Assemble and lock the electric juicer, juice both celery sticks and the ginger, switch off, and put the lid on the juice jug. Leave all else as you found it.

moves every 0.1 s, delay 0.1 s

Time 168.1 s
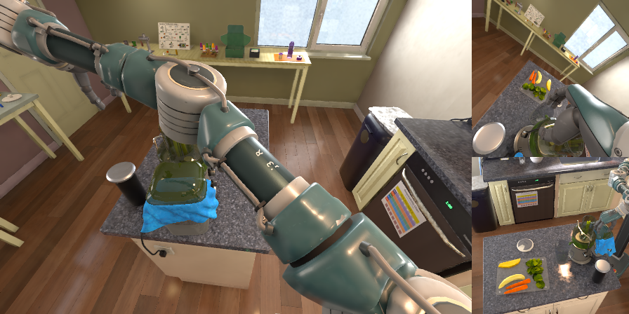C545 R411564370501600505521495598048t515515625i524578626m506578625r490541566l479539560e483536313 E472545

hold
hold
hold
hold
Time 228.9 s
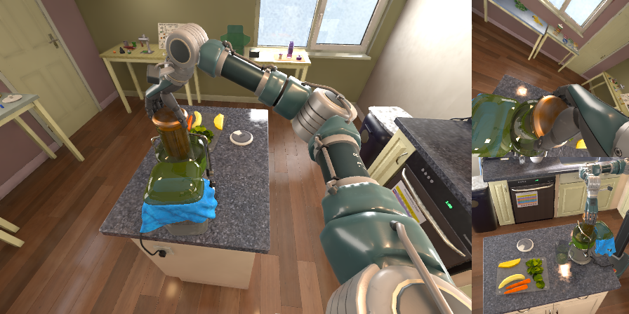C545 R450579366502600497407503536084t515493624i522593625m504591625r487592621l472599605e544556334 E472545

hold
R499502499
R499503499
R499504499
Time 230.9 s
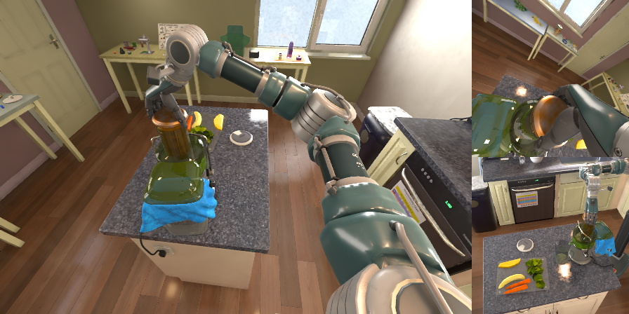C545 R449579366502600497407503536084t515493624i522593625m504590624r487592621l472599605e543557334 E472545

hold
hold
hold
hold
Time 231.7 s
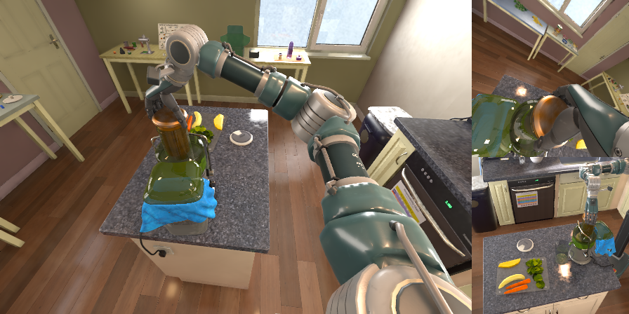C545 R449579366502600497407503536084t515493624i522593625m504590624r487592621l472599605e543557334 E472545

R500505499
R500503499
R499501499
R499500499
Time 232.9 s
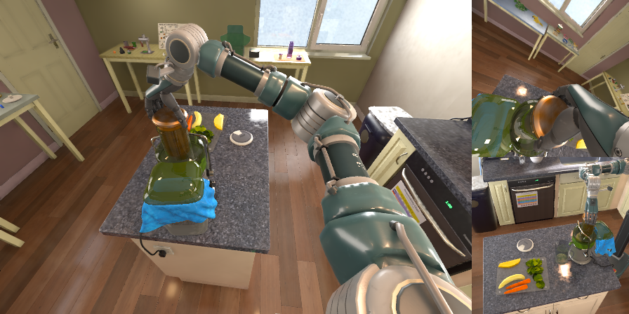C545 R449579366502600497407503536085t515492624i522593625m504590624r487592621l472599605e544556334 E472545

Rt500499499i500501500m500502500r500502500l500501499
R500500498t500500499i500501500m500503500r500503500l500502499
Rt500499499i500502500m500504500r500503500l500503498
Rt499492496i499509500m500513500r500509500l500507496
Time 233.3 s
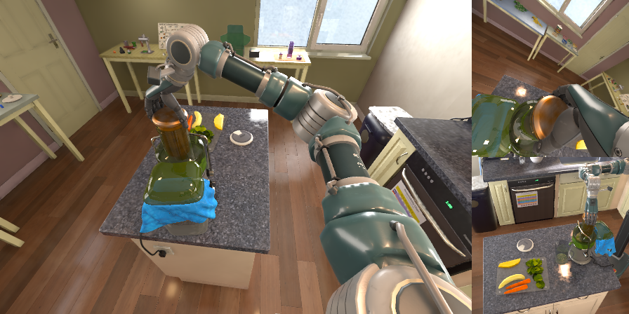C545 R449579366501600497407502536089t516490622i522596624m504591624r487594621l472599605e544557334 E472545

Rt500485493i499521494m500527496r500520496l500512492
Rt499485493i499517494m500522495r501518495l500511493
Rt497492495i500508495m500510496l500506496
Rt500498499i500501499l499504497
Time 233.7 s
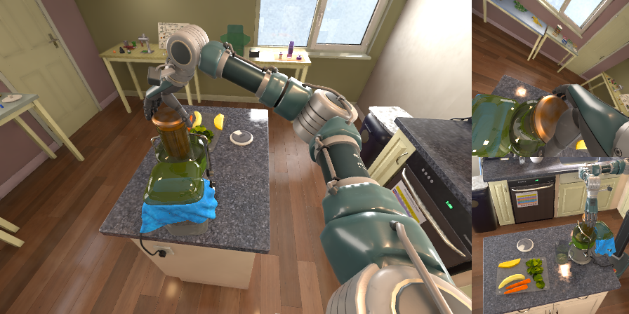C545 R449579366501600497407502536096t515474615i521615619m504617620r487614617l473610598e545557333 E472545

Rt501503501
Rt502503502m500499500
Rt502503502
Rt501503502
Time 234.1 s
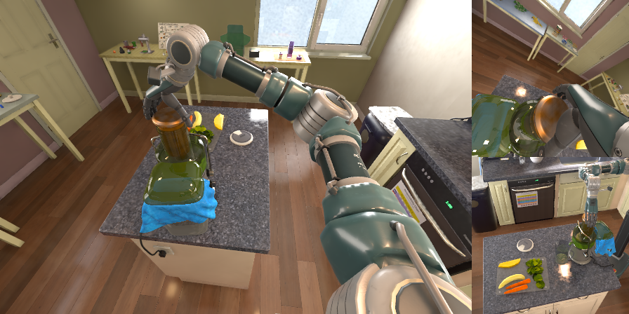C545 R449579366501600497407502536096t515476616i521615619m504615620r488616617l472612597e545557333 E472545

Rt502502501
Rt499502500
hold
R500498498
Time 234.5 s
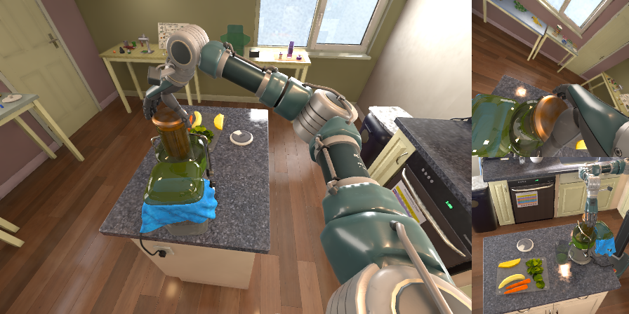C545 R449579366501600497407502536096t516479618i521615619m504615620r488616617l472612597e545557333 E472545

R500493498
R500486498t500499500
R499478498
R499475497e496486500
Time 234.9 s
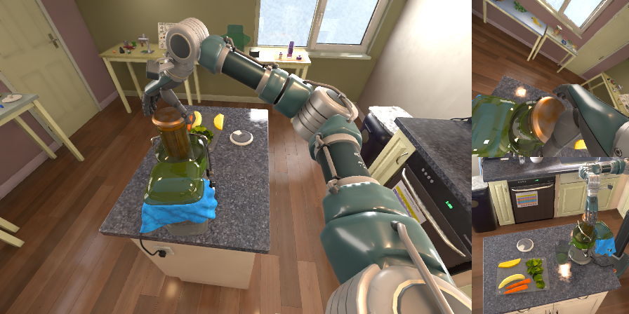C545 R450575366501600497407502536096t515479618i521615619m504615620r488616617l472612597e544555333 E472545

R499480497
R499487498
hold
hold
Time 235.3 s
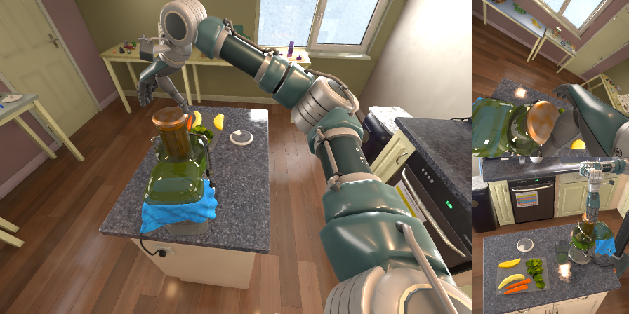C545 R449568366501600497407502536096t515479618i521615619m504615620r488616617l472612597e543550334 E472545

R500500498
hold
hold
hold
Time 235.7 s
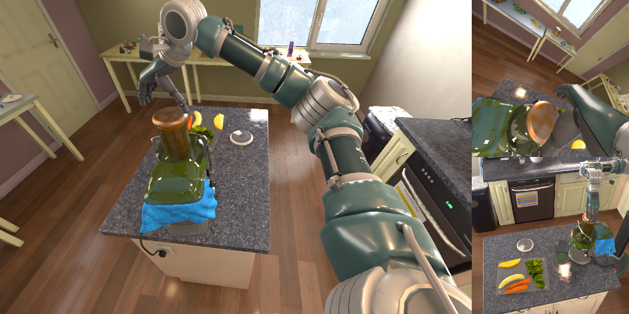C545 R450568366501600497407502536096t515479618i521615619m504615620r488616617l472612597e543550333 E472545

hold
Rt500502501i501498501m501499501r500495501
Rt500504504i502495504m501496503r500470503l501485508
Rt500507504i502492504m502494504r501434481l504451507
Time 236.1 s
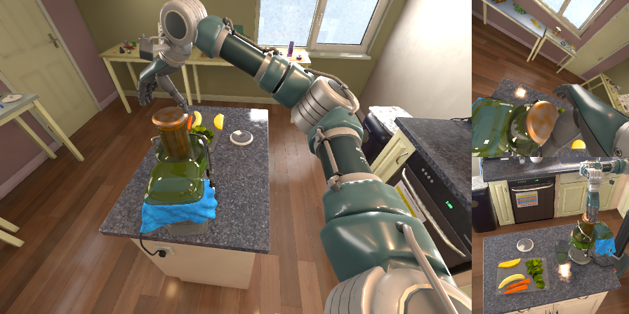C545 R450568366501600497407502536096t515480618i522614620m504615620r488611618l472611597e543550333 E472545

Rt500507504i501492504m502493504r502435455l507432481
Ri501495502r502464452l505449454
Rr501491474l502481460
Rm500499501l501498483
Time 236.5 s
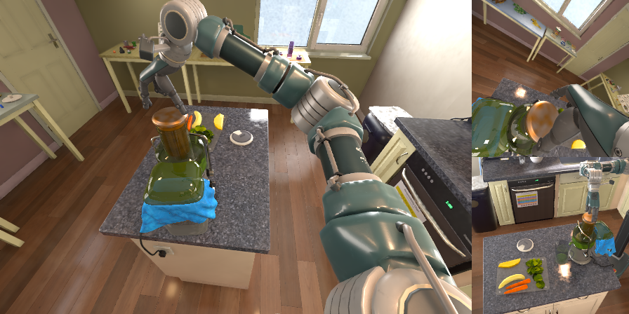C545 R450568366501600497407502536096t515487623i524605625m506607625r489541573l479539571e543550333 E472545

Rr500500498
Rt500503501i500499500m500496500r500500498l501500498
R500499499
Rt500505501i500497500m500496500r500500496l500500497
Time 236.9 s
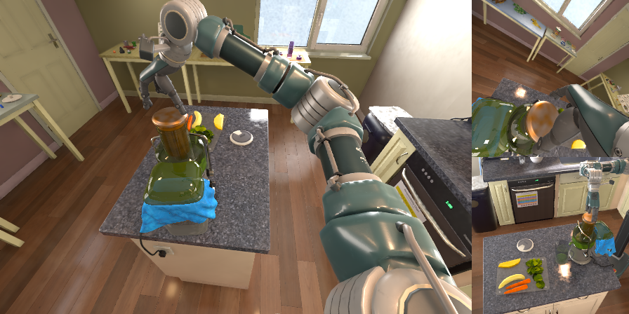C545 R450568366501600497407502536096t515489623i524602626m506605625r490540569l479539562e543550333 E472545

R500499499t500506502i500501500m500499501
R500500499t500517503i500497501m500494501r500500497l500500497
R500500500501500500500t500503500i500502499m500496500r500500499l500500499
Rt500500499i500496499m500497499
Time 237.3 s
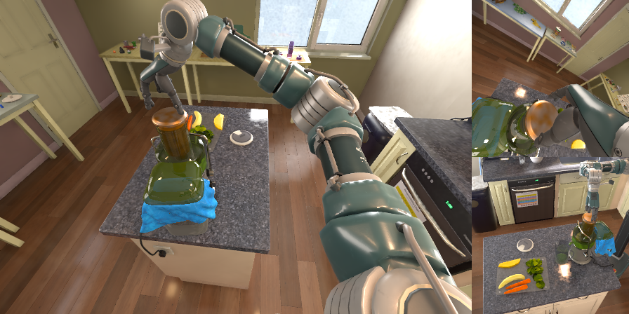C545 R450568366501600498407502536083t515501626i523598627m506600626r490540566l479539559e543550333 E472545

R500500499t500497498i500497498m500496499r500500501
R500500499t500501499i500495498m500496500
R500500500501500501500t500504500i501499499m500495500
Rt500505500i501495500m500495500
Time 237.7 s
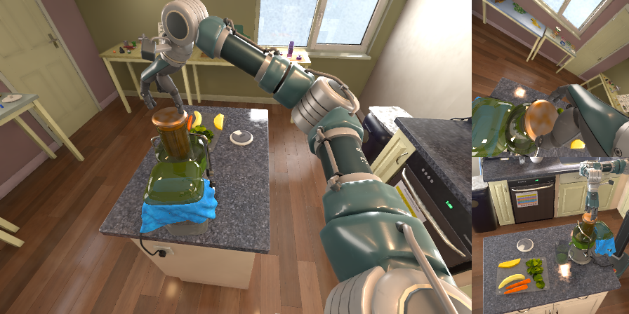C545 R450568367501600498407502536079t515500624i523592625m506595625r490540566l478539559e543551333 E472545

R500499499t500505500i500495500m500495500
R500499499t500504500i500494500m500495500
Rt500505500i500495500m500495500
R500500499501500500500t500505500i500494500m500495500
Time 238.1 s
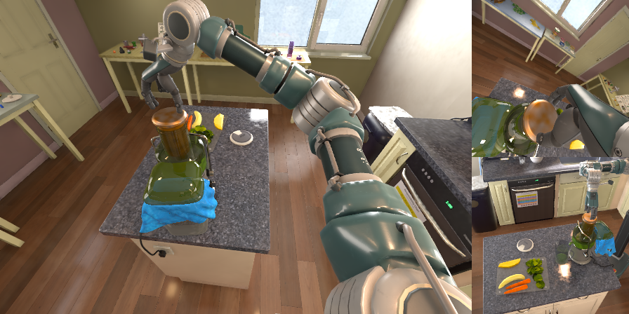C545 R450568367500600499407501536067t515505624i524586625m506588625r490540566l478539559e543551333 E472545

R500500500t500504500m500495500
Rt500504500i500495500m500495500
R500500499t500504500i500496500m500495500
R500501499t500504500m500495500
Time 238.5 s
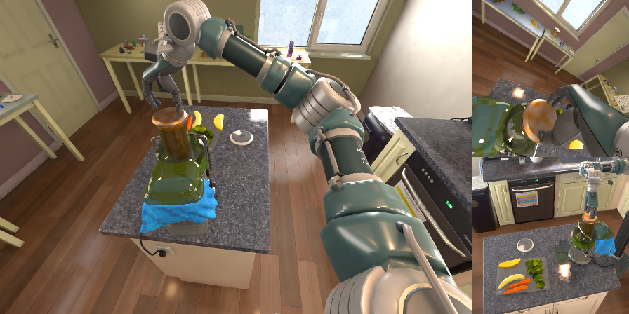C545 R450568368500600500407500536055t515511624i524580625m506582625r490540566l478539559e543551333 E472545

R500503499t500504500
R499505499t500507500i500496500m500497500r500500499
R499505498t499500500i500499500m500499500r500501500
R500504498t499500500
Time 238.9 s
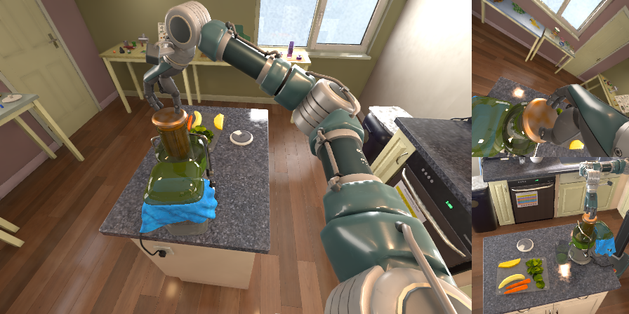C545 R450570368500600500407500536045t515517624i524576625m506577625r490540566l478539559e544552333 E472545

R500503498t500499500i500502500
Ri500501500
R499501498
R499502498
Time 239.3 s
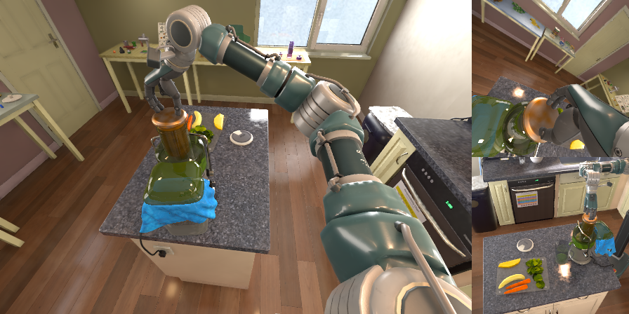C545 R450571368500600500407500536047t515516624i524578625m506577625r490541566l478539559e544552333 E472545

hold
R500502498
R500503497
hold
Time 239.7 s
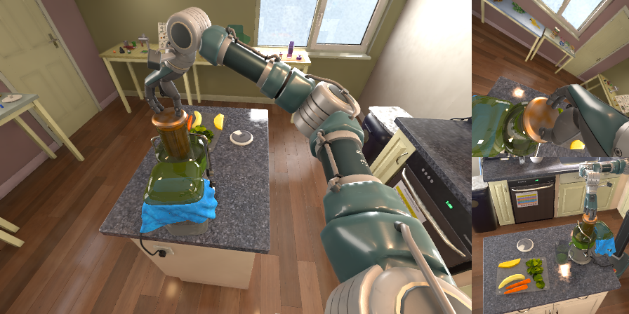C545 R450572368500600500407500536047t515516624i524578625m506577625r490541566l478539559e544553333 E472545

R500503498
hold
R499504498
R499504498
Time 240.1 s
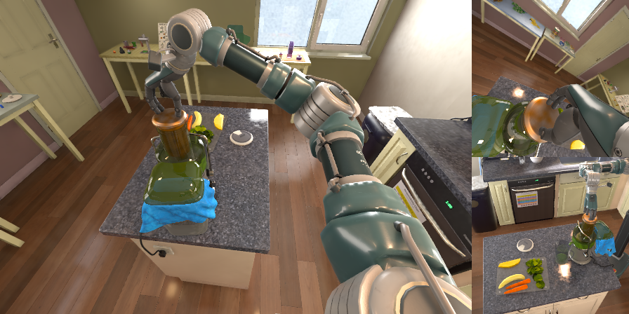C545 R450572368499600500407499537046t515515624i524577625m506576625r490541566l478539559e544553334 E472545

hold
hold
hold
hold
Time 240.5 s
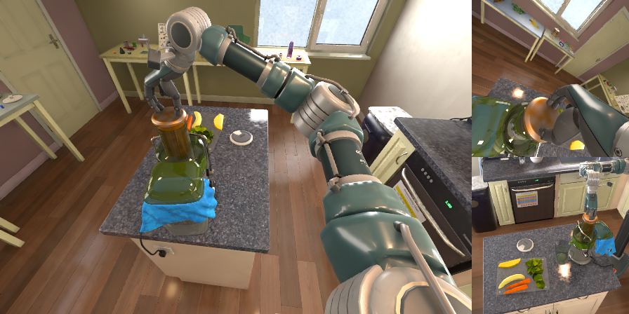C545 R450571369499600500407499536047t515515624i524577625m506576625r490541566l478539559e544553334 E472545

Rm500502501
R500509499500500499500
Rt500501500
Rm501502501
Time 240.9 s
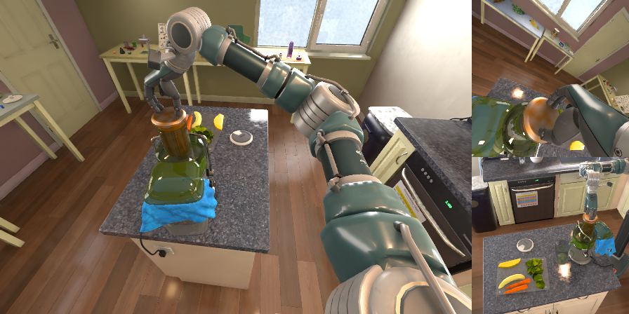C545 R450571369499600500407499536047t515515624i524577625m506576625r490541566l478539559e544553334 E472545

Rt500502500
Ri500502501
Rm500503501
hold
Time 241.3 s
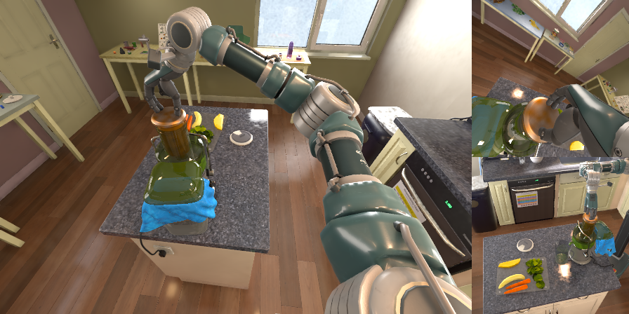C545 R450571369499600500407499536047t515515624i524577625m507577625r490541566l478539559e544553334 E472545

Rm500501500
Ri500499500
Rt500499500m500499500
Rt500499500
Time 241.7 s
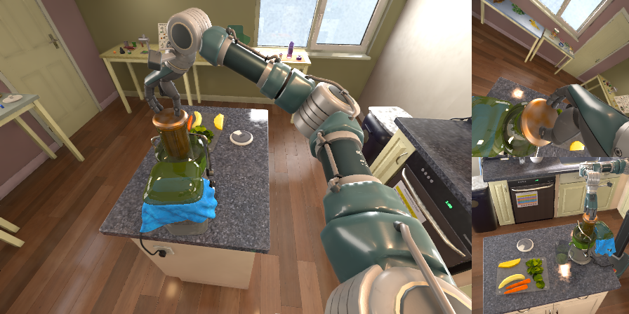C545 R450572369499600500407499536047t515517624i524578626m506579625r490541566l478539559e544553334 E472545

hold
hold
hold
hold
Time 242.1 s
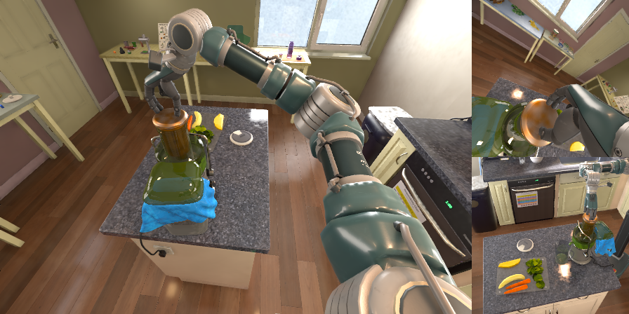C545 R450572369498600501407498536047t515516624i524578626m506578625r490541566l478539559e544554334 E472545

hold
Ri499500500
hold
hold
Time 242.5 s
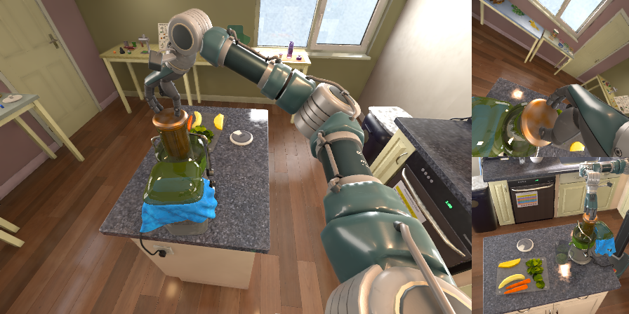C545 R450572369498600501407498536047t515516624i524578625m506578625r490541566l478539559e544554334 E472545

hold
hold
hold
hold
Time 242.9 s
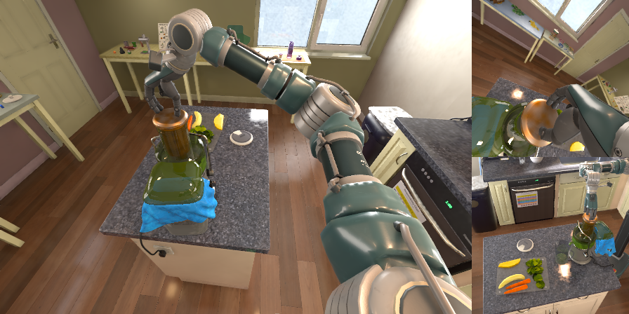C545 R450572369498600501407498536047t515516624i523578625m506578625r490541566l478539559e544554334 E472545

hold
hold
Ri501500500
hold
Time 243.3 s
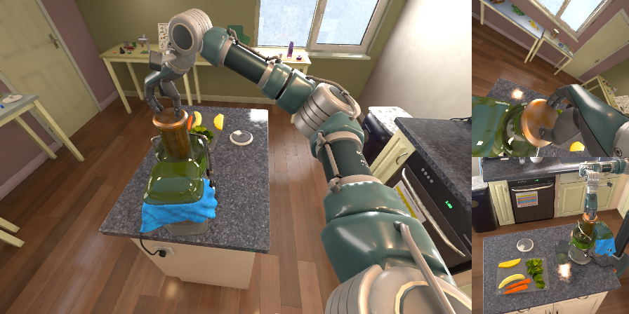C545 R450572369498600501407498536047t515516624i523578625m506578625r490541566l478539559e544554334 E472545

Rm500500501
hold
hold
hold
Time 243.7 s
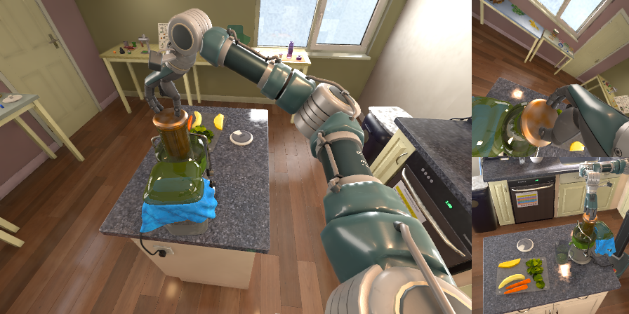C545 R450572369498600501407498536047t515516624i524578625m507578625r490541566l478539559e544554334 E472545

Rm499500501
hold
hold
hold
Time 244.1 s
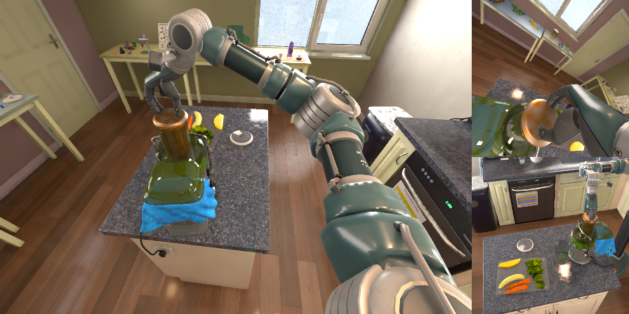C545 R450572369498600501407498536047t515516624i524577625m506577625r490541566l478539559e544554334 E472545

hold
Ri500501501m500501501
hold
hold
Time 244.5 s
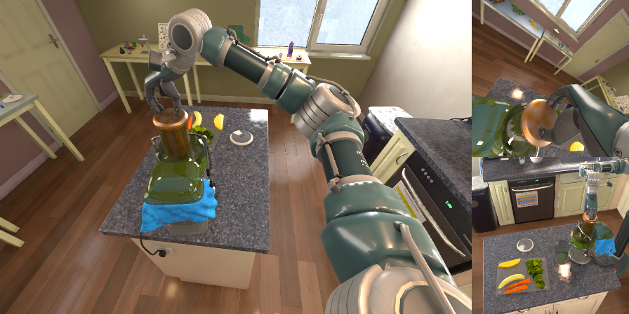C545 R450572369498600501407498536047t515516624i524577626m506577625r490541566l478539559e544554334 E472545

Rm500501501
hold
hold
hold
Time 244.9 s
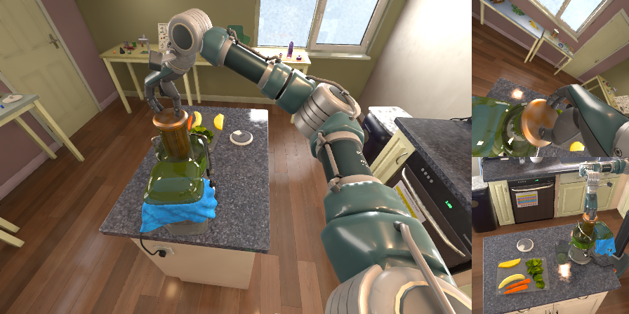C545 R450572369498600501407498536047t515516624i524577626m506577625r490541566l478539559e544554334 E472545

hold
hold
hold
hold
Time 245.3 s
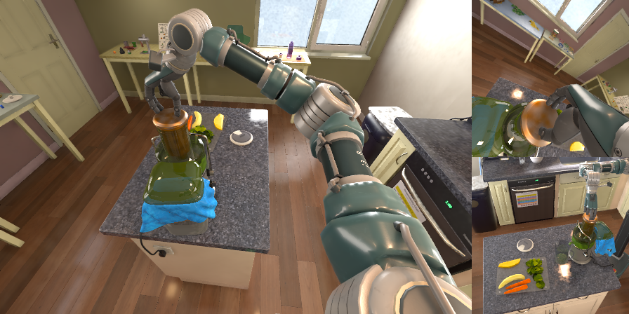C545 R450572369498600501407498536047t515516624i524577626m506577626r490541566l478539559e544554334 E472545

Ri500501500
hold
hold
hold
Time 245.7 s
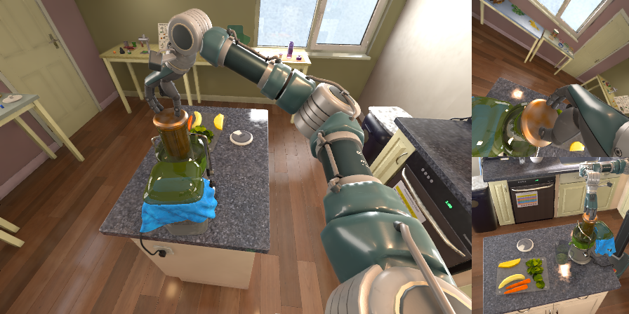C545 R450572369498600501407498536047t515516624i524577626m506577625r490541566l478539559e544554334 E472545

Rm500502500
hold
hold
Ri499501500
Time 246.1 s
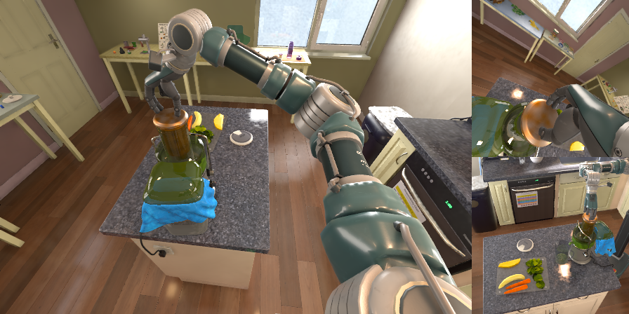C545 R450572369498600501407498536047t515516624i524578625m506578625r490541566l478539559e544554334 E472545

Rm501501501
Ri500501500
hold
hold
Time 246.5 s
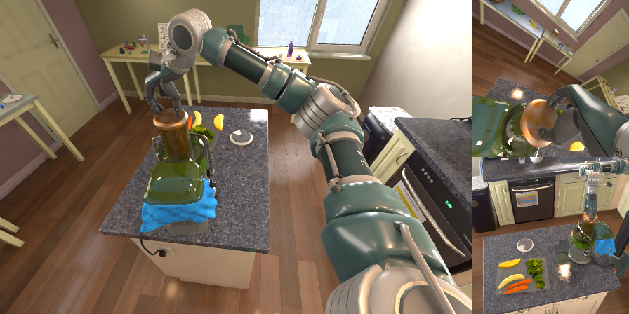C545 R450572369498600501407498536047t515516624i523578625m507578625r490541566l478539559e544554334 E472545

hold
R500506498
Ri500499500m499501500
R501506498
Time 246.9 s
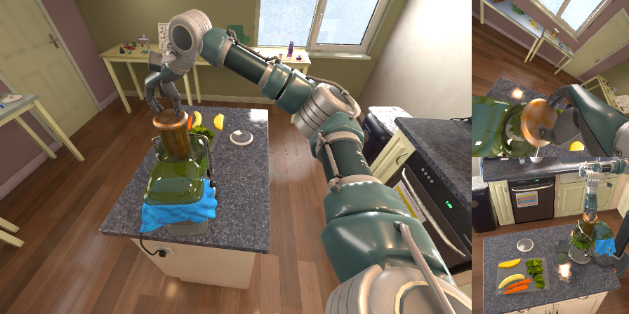C545 R450572369499600501407498536048t515516624i524579625m507578625r490541566l478539559e544554334 E472545

R501507498
Ri500498500
R501508498m500499500
R501509498m500499501
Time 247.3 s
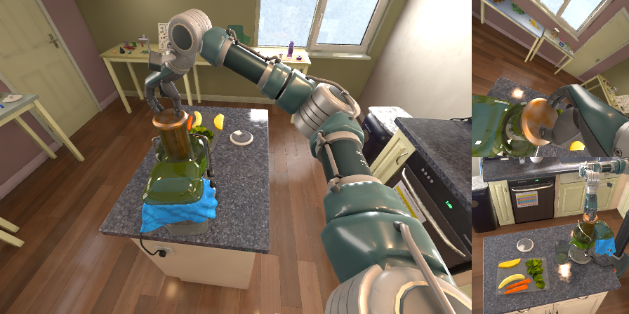C545 R450572369499600500407499536047t515517624i523580625m506579625r490541566l478539559e544554334 E472545

Rt501498501i500497501
hold
R500510498i501497500m500499500
Rt500496501
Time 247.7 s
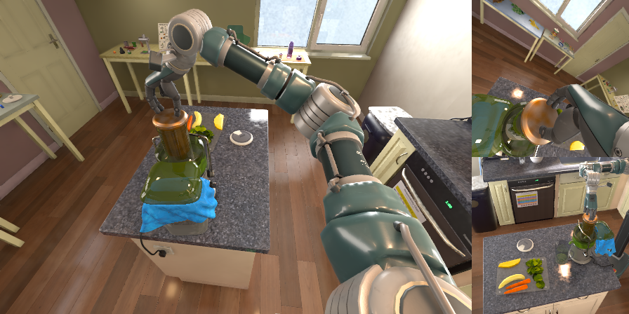C545 R450572369499600500407499537045t515518624i523578626m506578626r490541566l478539559e544554334 E472545

Rt500496500
Rt500495500
Ri500499500
Rm501501500
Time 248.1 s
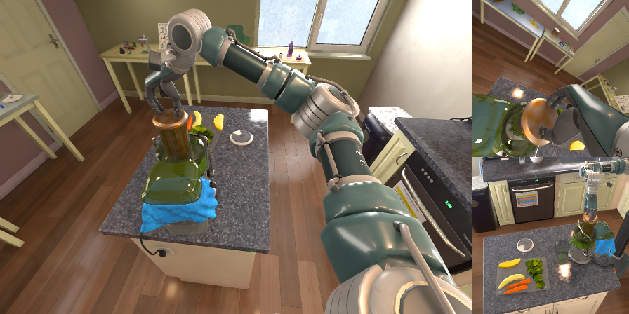C545 R450572369499600500407499536044t515517624i524576625m506577625r490541566l478539559e544554334 E472545

Rt501495501
Ri499500500
hold
Rt501494501i500501500
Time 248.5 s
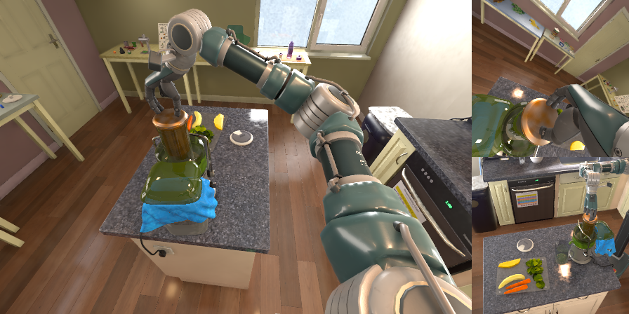C545 R450572369499600500407499536045t514517624i524576625m507578625r490541566l478539559e544554334 E472545

Ri500501500
Rt502493500m499500500
hold
hold
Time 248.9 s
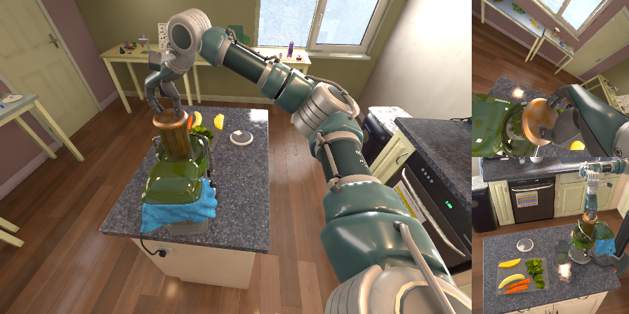C545 R450572369499600500407499536048t515515624i524577625m506578625r490541566l478539559e544554334 E472545

hold
Rt501502500m500499500
Rt501514499i500495500m500495499r500500498l500500499
Rt502524497i499491499m500491498r500500497l501500497
